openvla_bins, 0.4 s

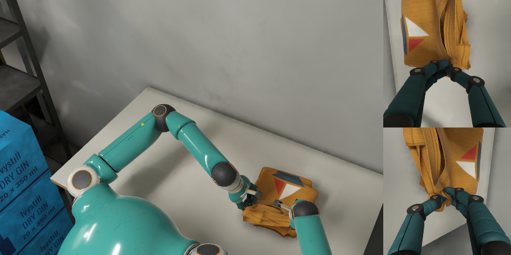R 337 280 1410, 12 19 97, 39 -91 13, 0, tips 0 -9 146, 12 4 147, -12 7 148. L 195 243 1458, 43 45 78, -44 86 -26, 0, tips 0 4 145, 12 -5 147, -12 -9 147. Camera 1327, -5 -72 -70

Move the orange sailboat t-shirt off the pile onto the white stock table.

130 125 129 128 128 128 0 128 102 142 128 151 138 128 152 138 128 128 128 128 128 128 0 128 128 128 128 128 128 128 128 128
